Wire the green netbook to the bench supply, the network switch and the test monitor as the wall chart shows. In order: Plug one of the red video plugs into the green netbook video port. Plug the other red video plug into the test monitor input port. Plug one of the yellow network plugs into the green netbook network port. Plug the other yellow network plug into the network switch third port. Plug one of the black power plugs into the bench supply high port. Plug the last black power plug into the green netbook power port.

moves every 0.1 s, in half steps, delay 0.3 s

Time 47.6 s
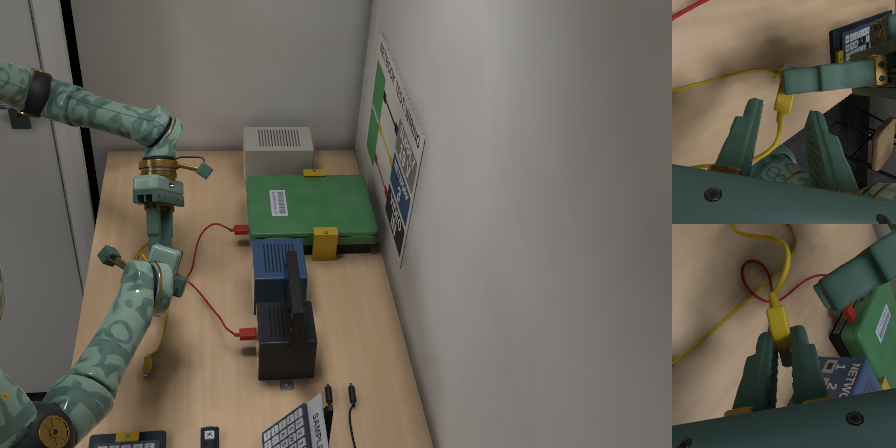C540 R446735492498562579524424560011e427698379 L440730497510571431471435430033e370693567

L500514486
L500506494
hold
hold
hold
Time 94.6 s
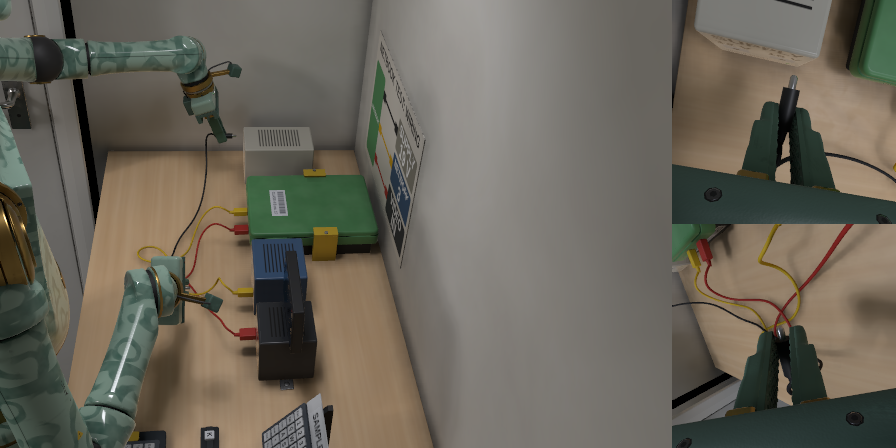C540 R452741490511566574504574433010e434716379 L455737607534594503513499401011e372677572

hold
R498500499
L500502500
R498500499502500501500 L500516500
L499534498501500498500
L497556497503498497500
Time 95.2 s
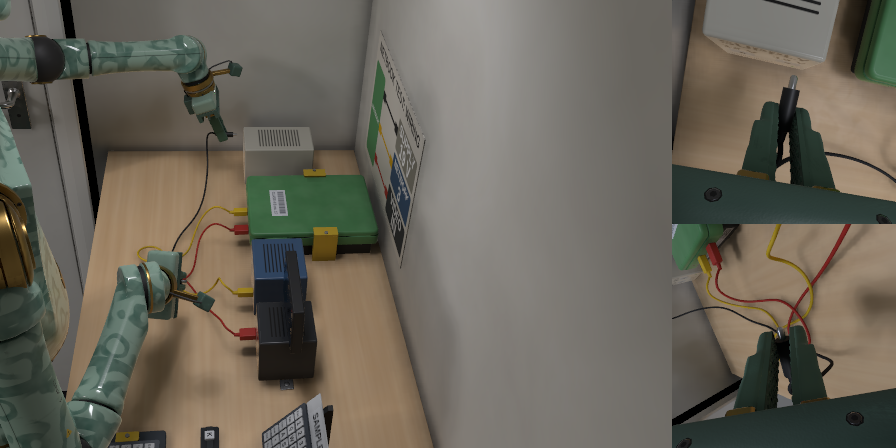C540 R451740493513564576499576435010e430717381 L456738607534594504513500401011e373677572

L499570498503498497500
L502564499
L508550500501500498500
L510530501
L510512501502498499500
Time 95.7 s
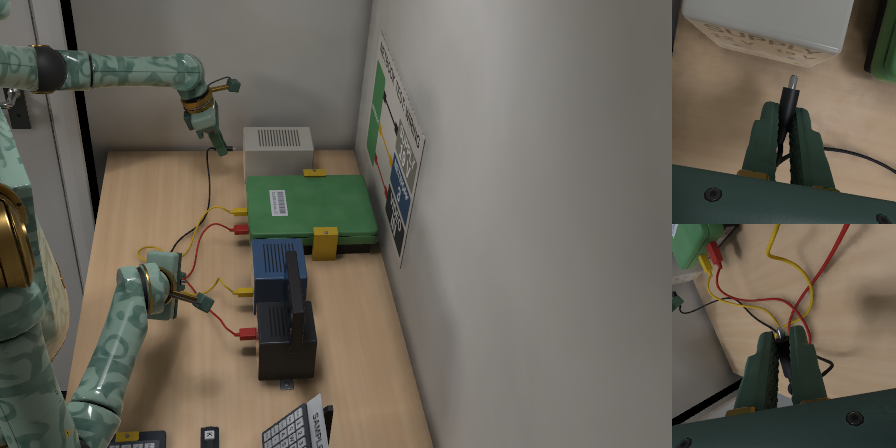C540 R451740493513564576499577436010e430717381 L456749607536593505514500401011e374682569

L506502502
L500500500500500500500
hold
L500498500
L502498501
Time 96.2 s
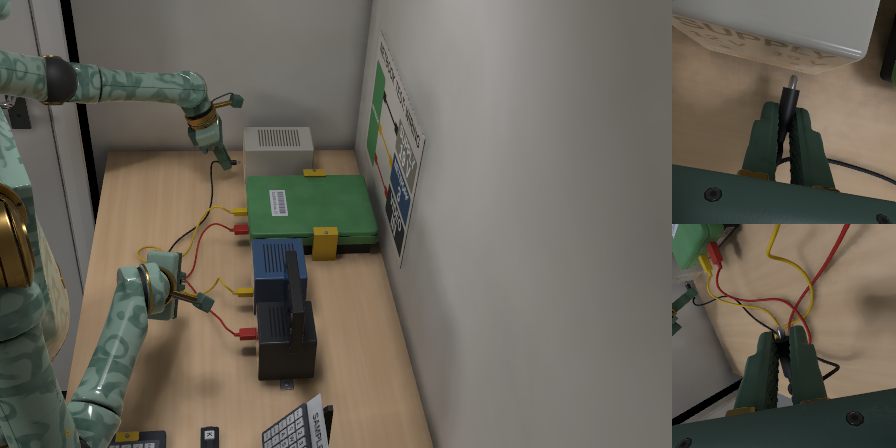C540 R451740493513564576499577436010e430717381 L458757607537593506515501401011e380684566

L506500502
L510502503
L510504501
L508504502
hold
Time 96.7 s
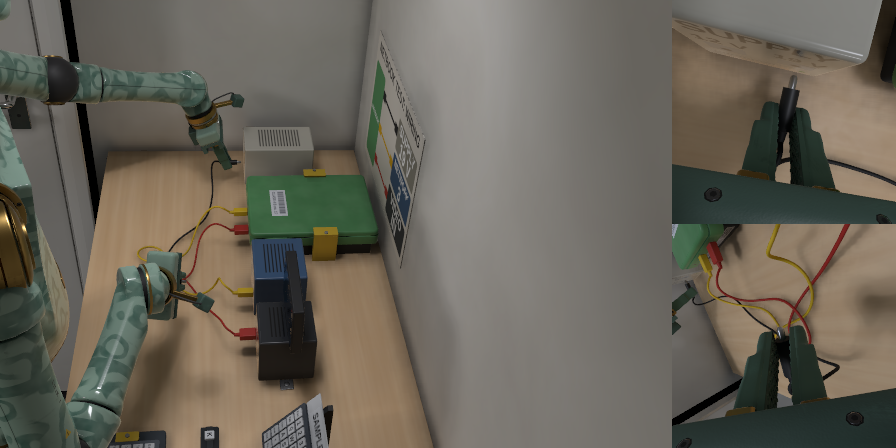C540 R451740493513564576499577436010e430717381 L458757607537593506514500401011e381684566

L504500501
L510498501
L516496501
L525494501
R502500501 L531492501
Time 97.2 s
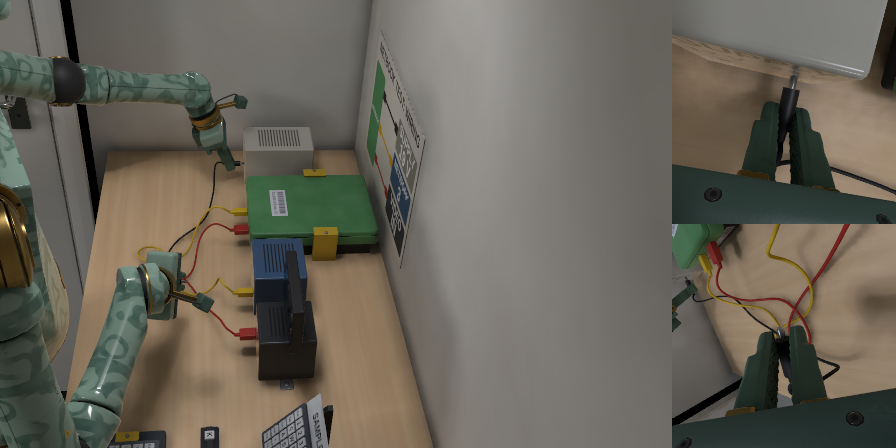C540 R451740493513564576499577436010e430717381 L460758608536593505514500401011e384684564

L529492500
hold
hold
L506496500
L498496499
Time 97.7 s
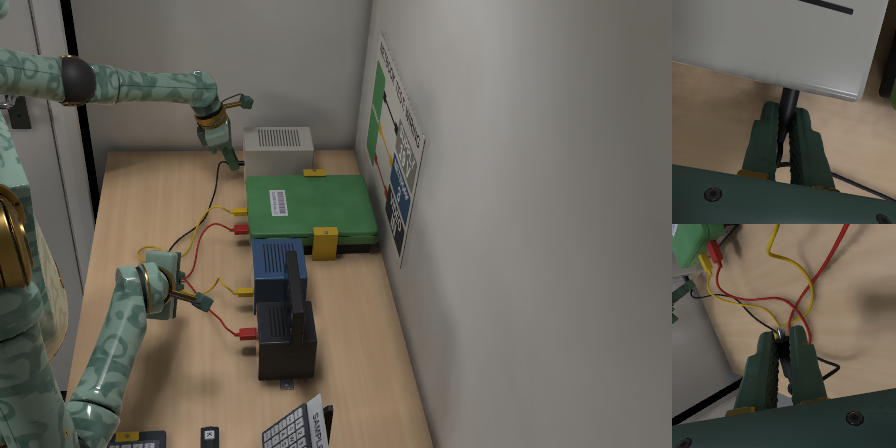C540 R450740493513564576499577436010e430717381 L462758608534594505514500401011e390682562

L496496499
L498496499
hold
hold
R498498508 L498496499501500498516
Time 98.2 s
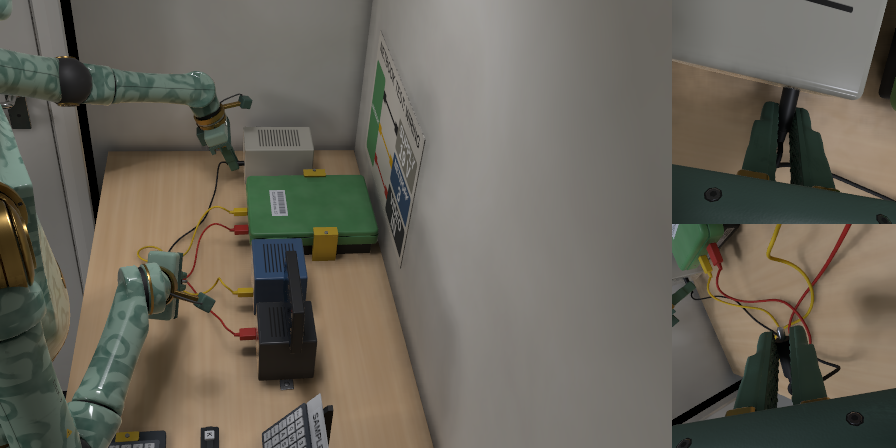C540 R451740493513564576498577436010e430717381 L462758608536593506514501401011e387683564

R495498517
R493498531e501506534 L494488498
R494498544501502498500e497508547 L490476499
R492498550e493508554 L482458497
R490498549e491506552 L476452495
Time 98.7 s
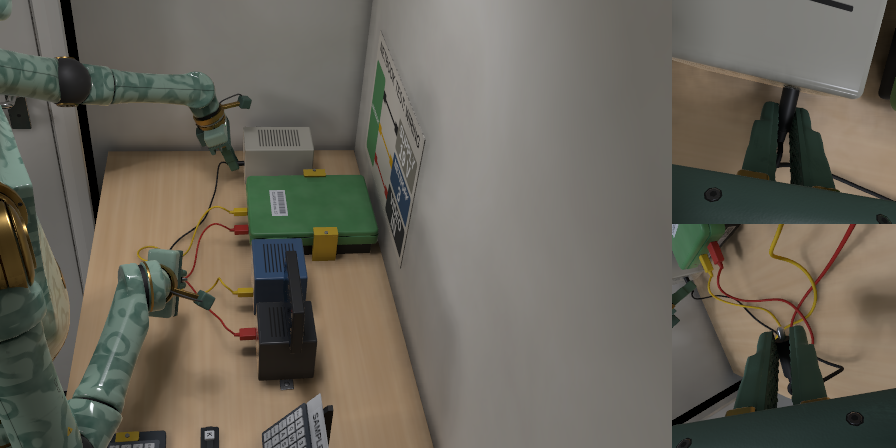C540 R451740495513564576498577436010e430718383 L462758608536593506514501401011e387683564

R493498538e495504540 L478464490
R498500522e497502524 L476476481
R500498508e499502510 L462472464
Re499500504 L448460450498502499500
R498498499501502498500 L447460433494502500500
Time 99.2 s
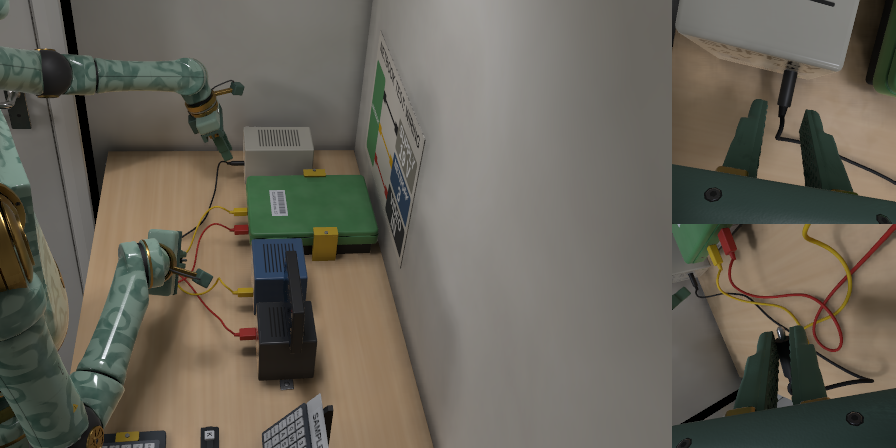C540 R449740507514564576499577436010e429720395 L458749607537593506515501401027e376682569

L457468419487504501500
L473478405479506500500
L487484394473506500500
L493486388470508502500
L495488386471508500500
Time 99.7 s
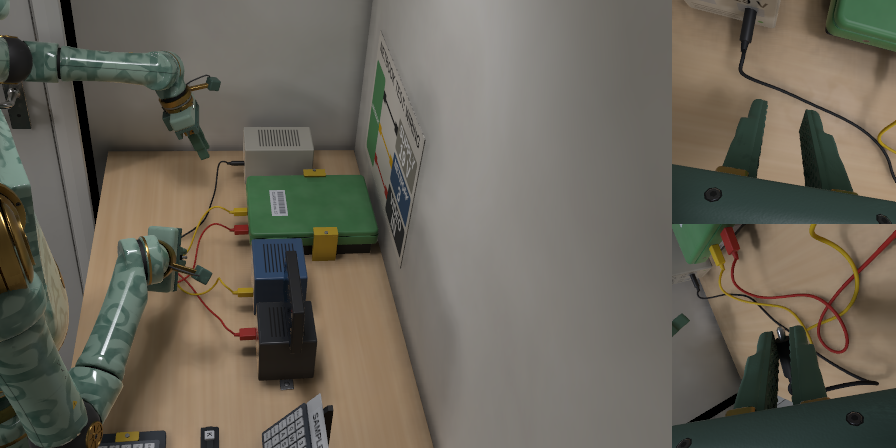C540 R449740508515563576499577436010e428720397 L446740592537593503513497401027e356679574

L495488386469508499500
L496488384469508499500
L496486384469508499500
L497486387471508500500
L497486387471506500500
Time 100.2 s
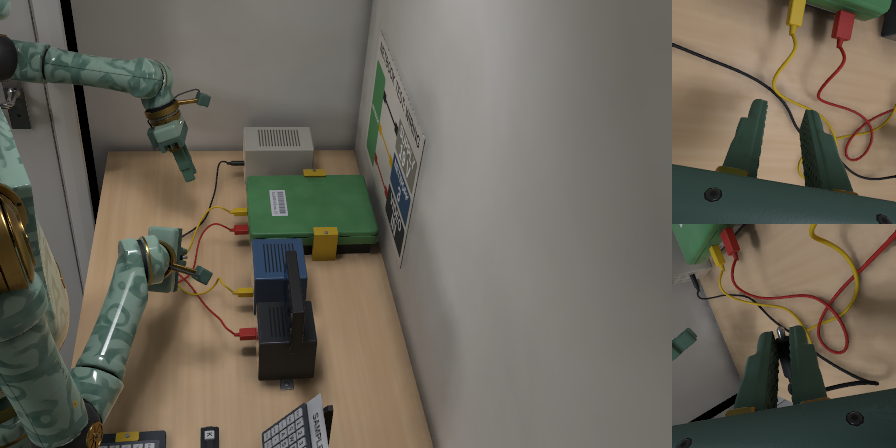C540 R449740508515563576499577436010e428720397 L444736563537590477507473404027e351679573

L495486388469506499500
L495486394471508500500
L497486403475508499500
L498490429482504499500
L498494458487502501500
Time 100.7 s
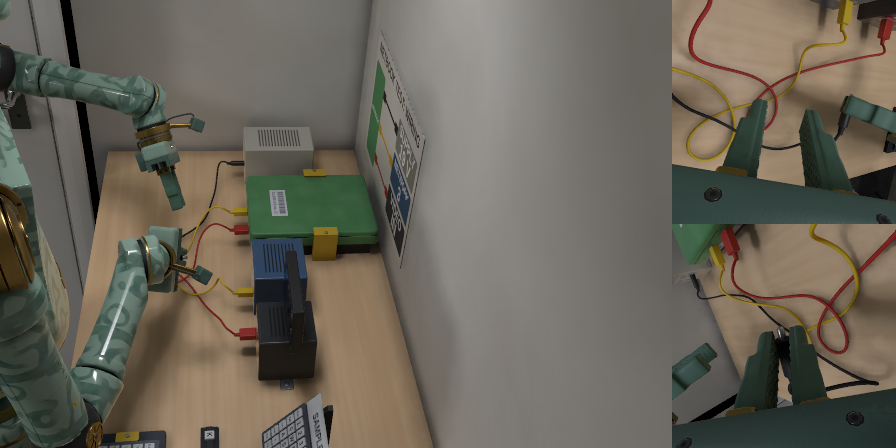C540 R449740508515563576499577436010e428720397 L442732532535580452502448415027e352683571

L497496480494502500500
hold
hold
hold
L500508494501502498500
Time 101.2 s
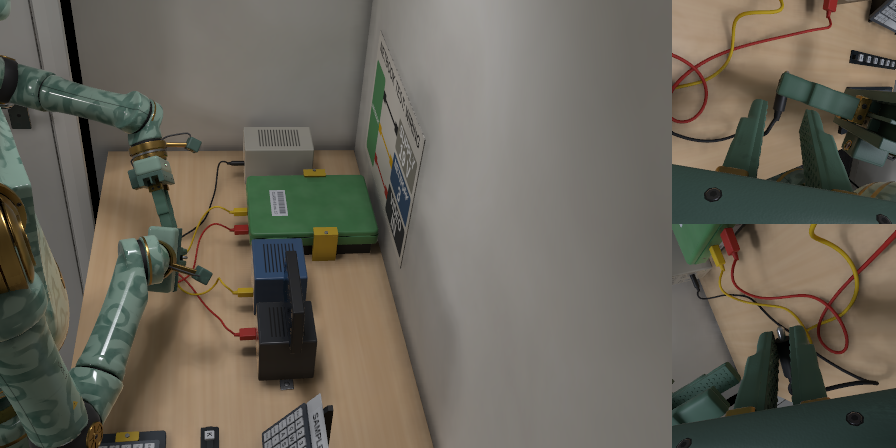C540 R449740508515563576499577436010e428720397 L442730515533572439499436423027e354687568

L499518487501504496500
L498530477499506496500
L500540471499506496500
L504540470501504496500
L510532472
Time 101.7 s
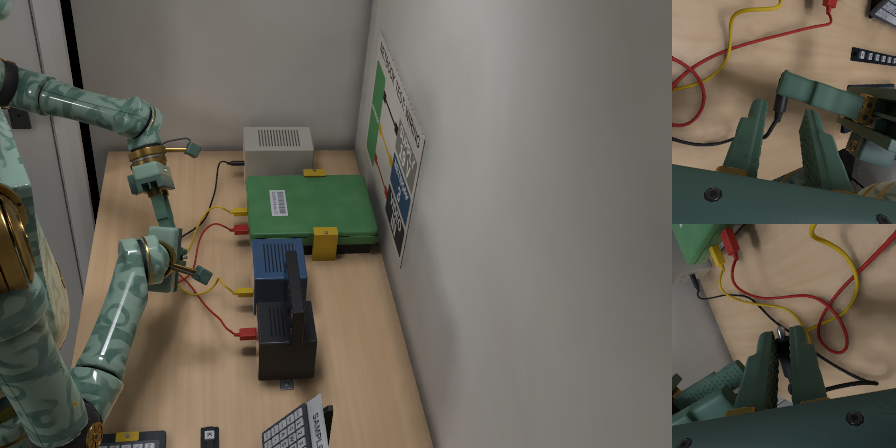C540 R449740508515563576499577436010e428720397 L442733513533572438496436423027e354689567

L508522479
L506514487
hold
hold
L501500498
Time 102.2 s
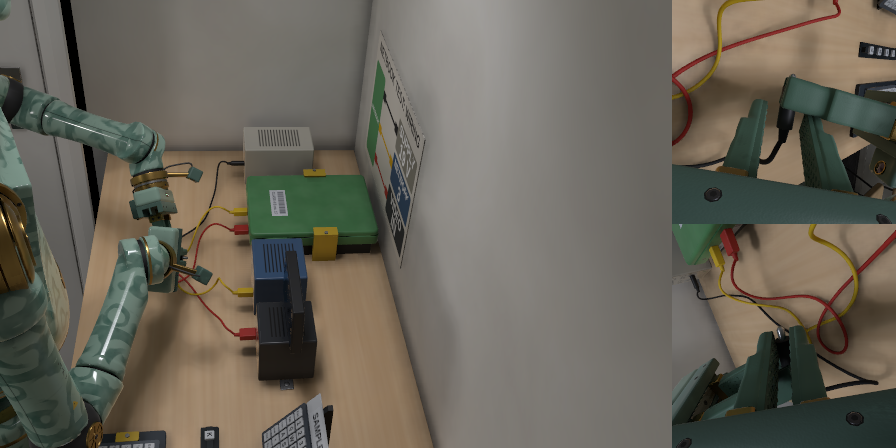C540 R449740508515564576499577436010e428720397 L443741506532571437492436424027e356695562

hold
L501500498500500500474
hold
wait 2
R498496501499498502515
hold
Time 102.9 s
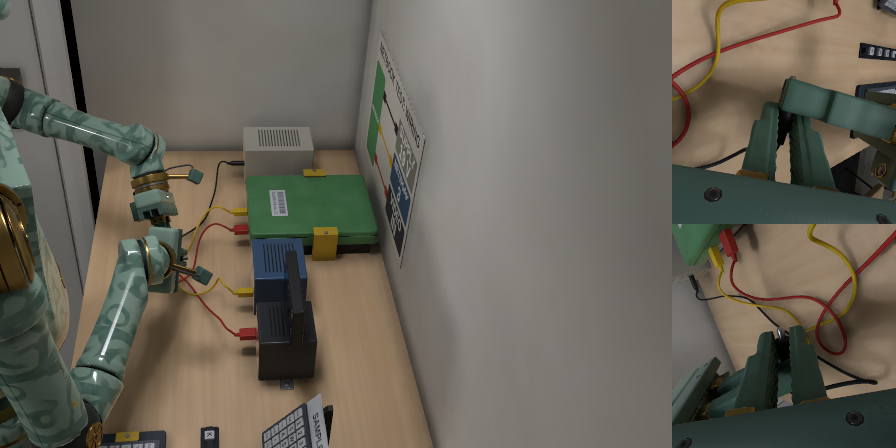C540 R449740508515564575499577436010e428720397 L443742506533571437492436424011e356695562

hold
hold
R499500498
R499494489
R497484480
R493470465
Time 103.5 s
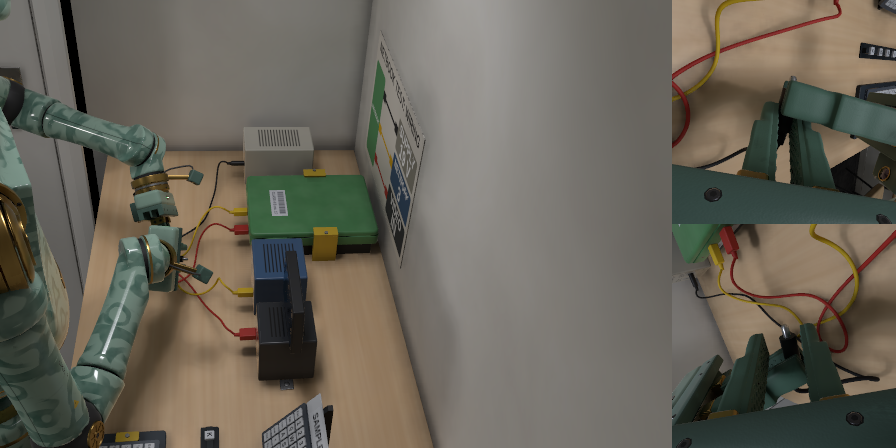C540 R449740508514564575499576435025e428720397 L443742506532571437492436424011e357696562

R492464456 L499500502
R493470465e500498471 L502498513504498499500
R494480477e503498482 L507498527508498500500
R494478477 L512496553514496502500
R494474471 L517496578522494502500
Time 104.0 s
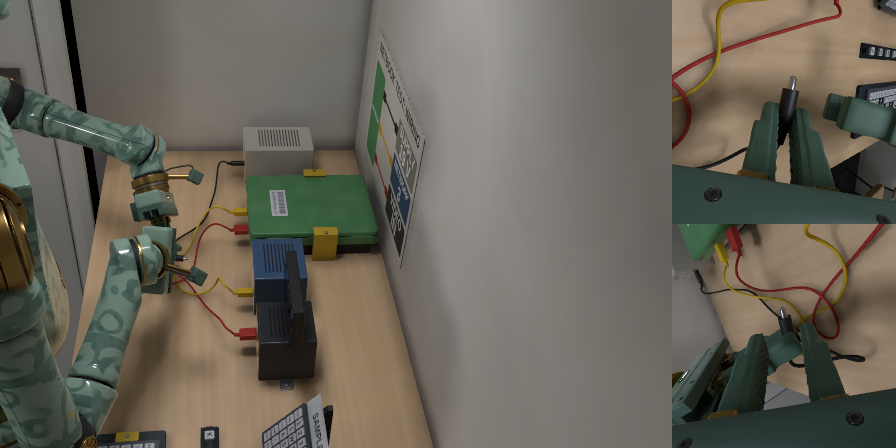C540 R447734500514564576499576436025e427720391 L443742507533571438492436423011e357695562

R495478474 L522494592527492501500
R497486480 L523494600529490502500
R498492491 L523494602528490504500
L523494602530492504500
L523492602530492503500
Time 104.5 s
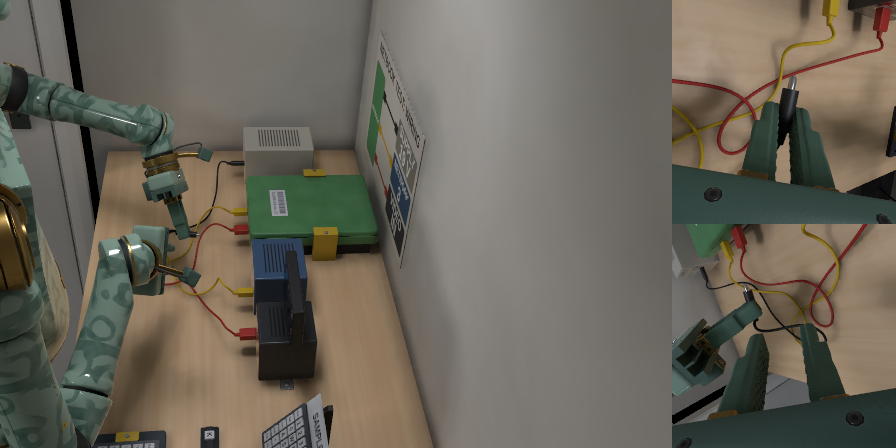C540 R446728494514564575499576435025e427719386 L448741526535581453497451413011e358690566

L523492602530490503500
L523492602530490503500
L523490602530492503500
L520490597529492502500
L517492586525492501500
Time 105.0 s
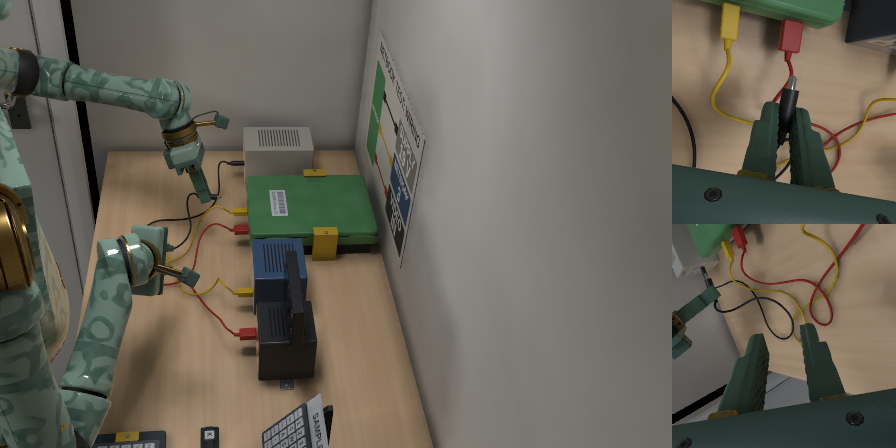C540 R446727493514564575499576435025e427719385 L454739554535592480506477403011e363684570

L513492562518494501500
L508494538512496501500
L504498516506498500500
hold
hold
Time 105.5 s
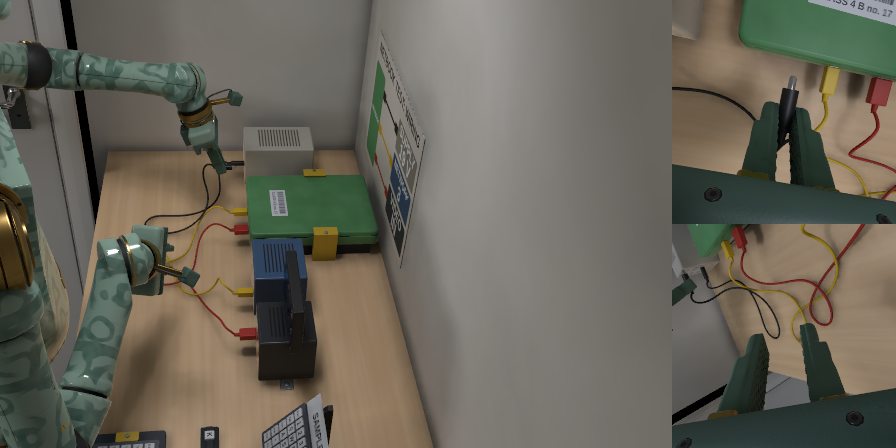C540 R446727493514564575499576435025e427719385 L459737576533594502513498401011e368680572

hold
L501516498
L501536498501500498500
L501558498
L502572499503498497500
L507568498
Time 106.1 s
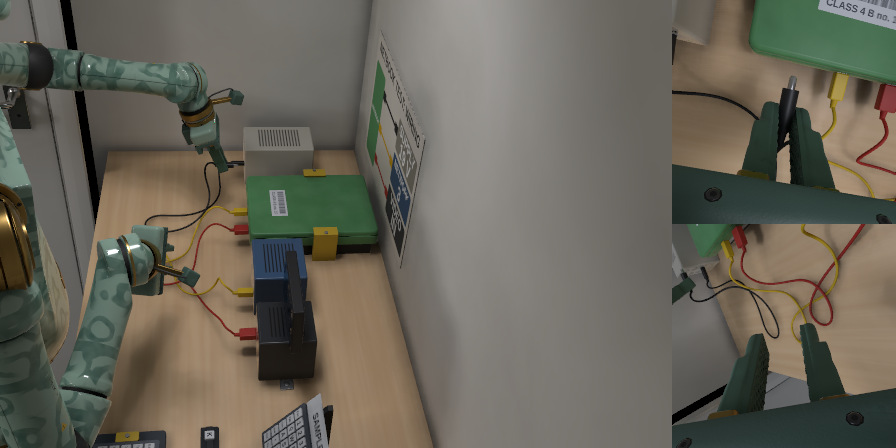C540 R446727493514564575499576435025e427719385 L459738577534594504513500401011e369681571

L511550499
L510530501
L510512503
L506502502
hold
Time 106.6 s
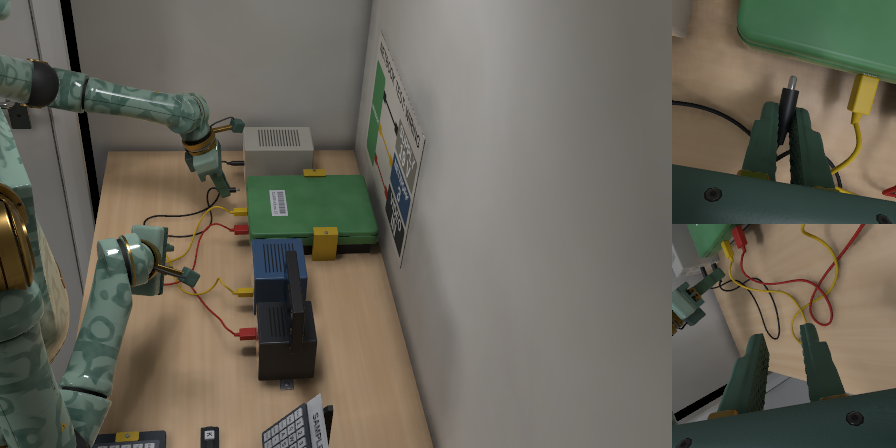C540 R446727493514564575499576435025e427719385 L461755577535593505514500401011e371688566

hold
L504502501
L508504502
L510504503
L508502502
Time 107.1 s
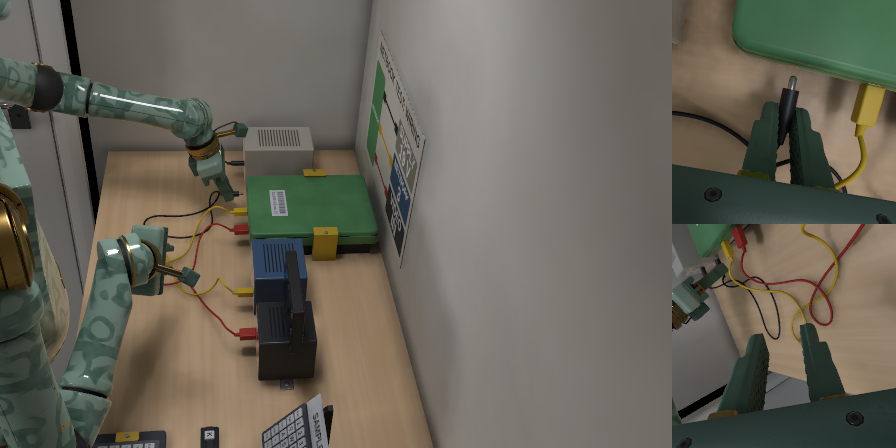C540 R446727493514564575499576435025e427719385 L462757577535593506514501401011e373689565

L504502501
R500500500 L506502502
L510498501
L518496501
L525494501
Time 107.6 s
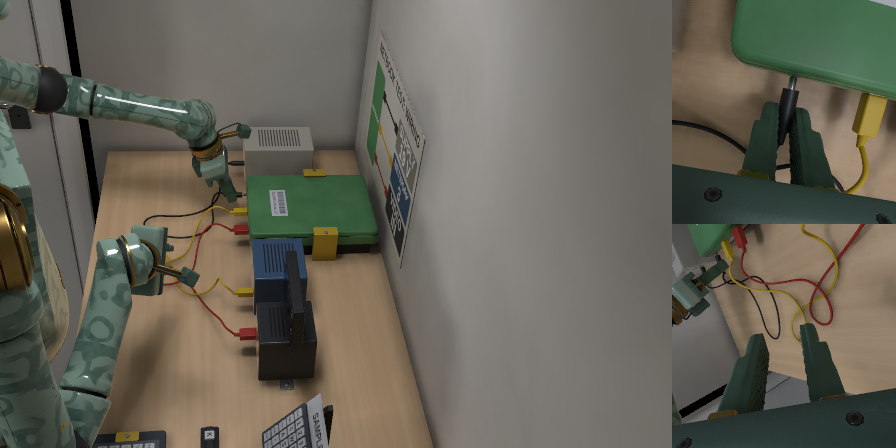C540 R446727493514564575499576435025e427719385 L464757578535593506514501401011e375689564

L529492502
L529492502
hold
hold
hold
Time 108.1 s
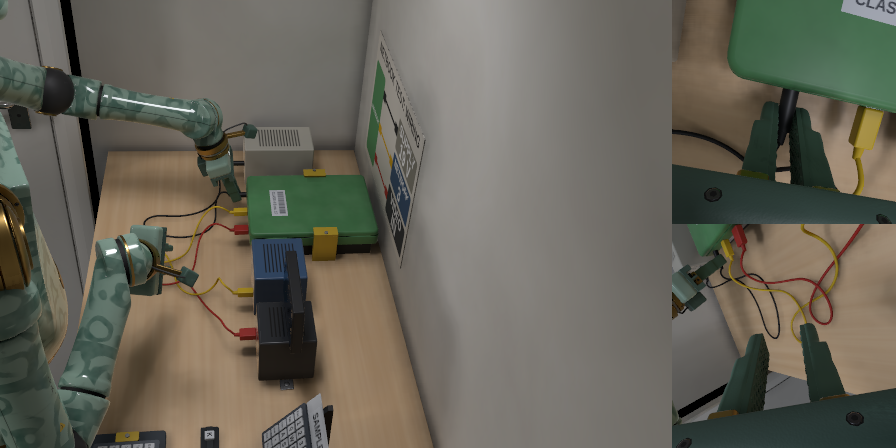C540 R445727493514564575499576435025e427719385 L466757578533594505514501401011e379689563

L508496500
L498498499
L496498499
hold
hold
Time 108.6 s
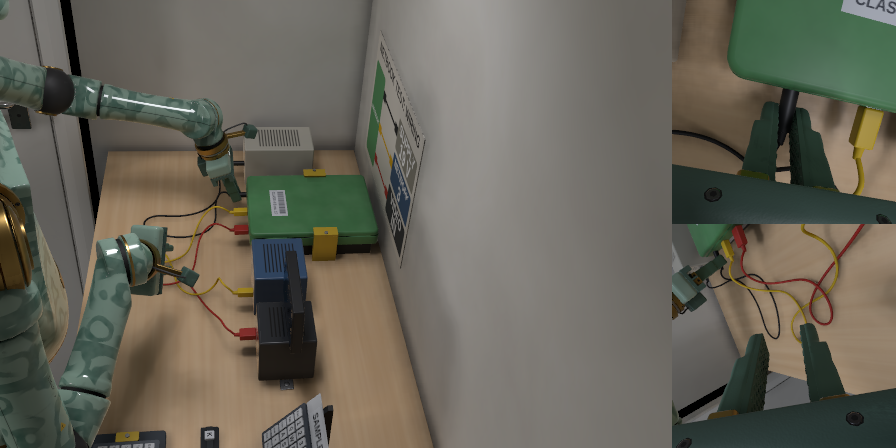C540 R446727493514564575499576435025e427719385 L466757578534594506514501401011e379689563

L499498498501500498516
hold
hold
hold
L498494499
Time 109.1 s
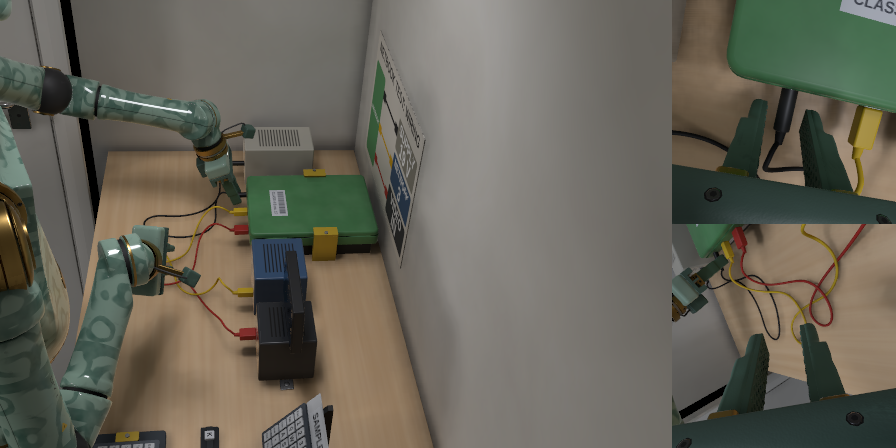C540 R446727493514564575499576435025e427719385 L466757578536593506514501401027e377689564

L494486498
L488472499
L482458497
L480456496498500501505
L480470496
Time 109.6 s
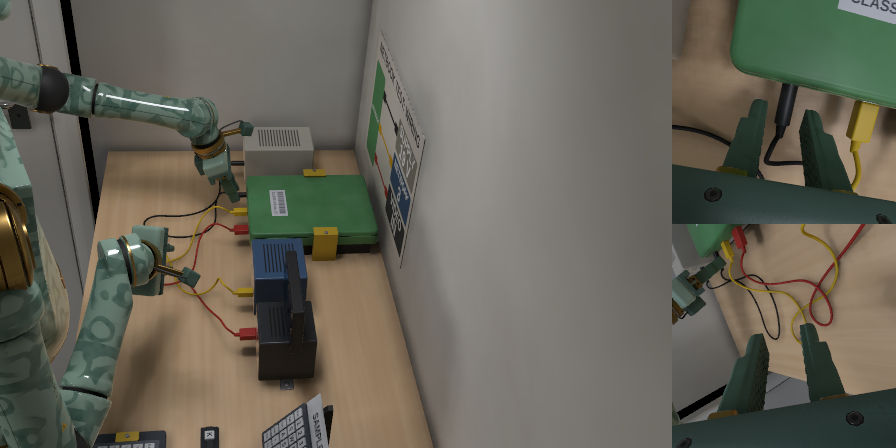C540 R446727493514564575499576435025e427719385 L465755578536593506514501401027e376689564

L472472496500502500512
L454462495
L442452492500500500513
L438448491
L448458491498500501503
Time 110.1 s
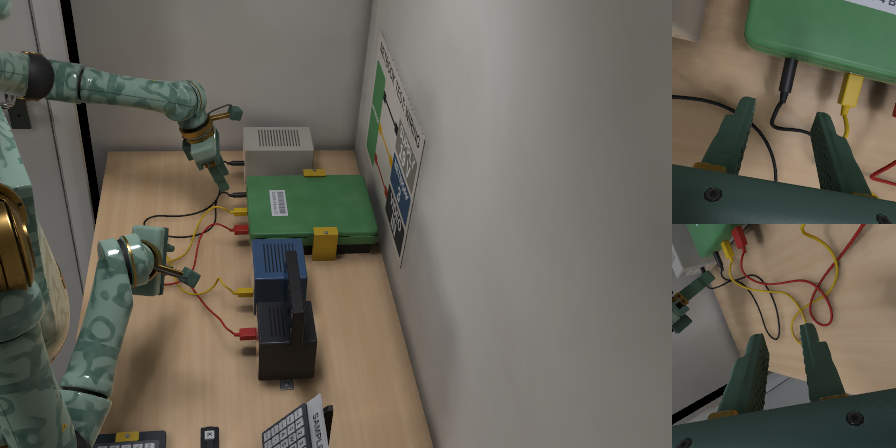C540 R446727493514564575499576435025e427719385 L458745577536593506514501401044e368685569

L466472494
L484484497
L494494498500500500500
hold
hold
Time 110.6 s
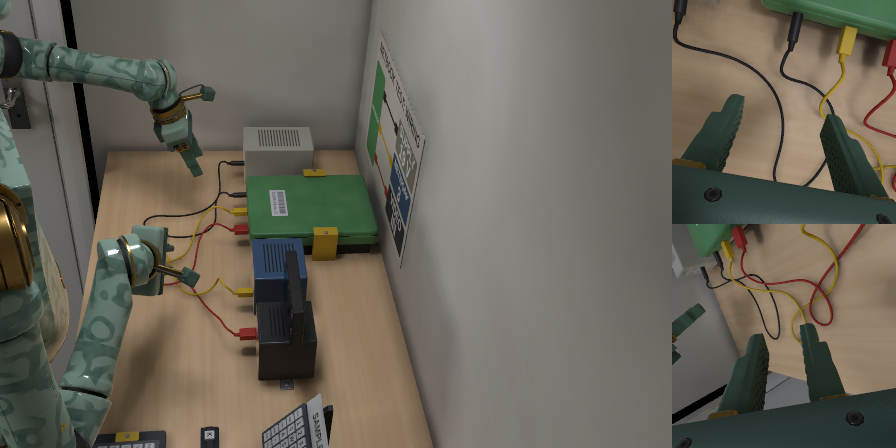C540 R446727493514564575499576435025e427719385 L446735575536593505514500401060e354677574

hold
hold
hold
hold
hold
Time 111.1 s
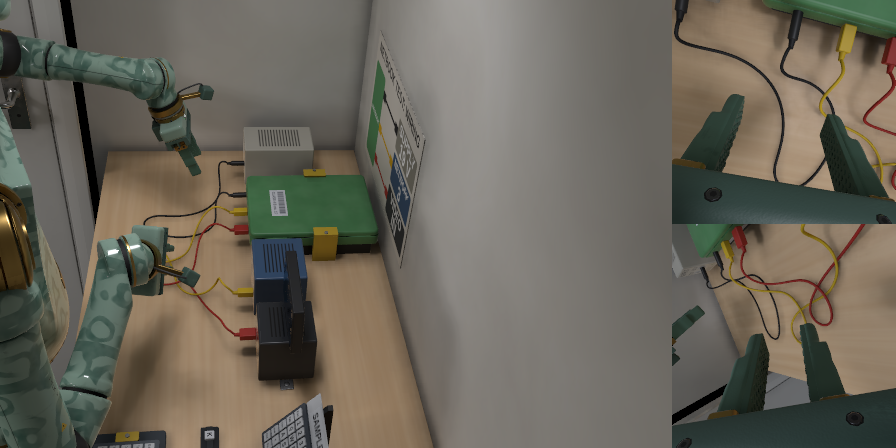C540 R446727493514564575499576435025e427719385 L445734575536593506514501401060e354677575

hold
hold
hold
hold
hold
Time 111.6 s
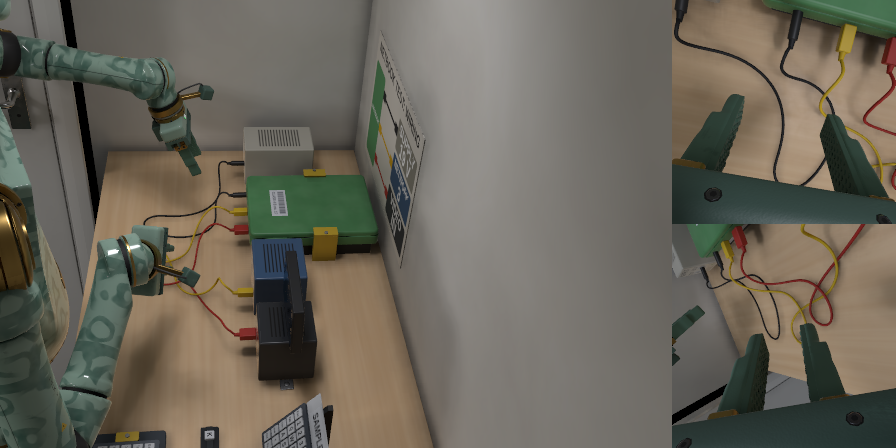C540 R446727493514564575499576435025e427719385 L445734575536593506514501401060e354677575

done
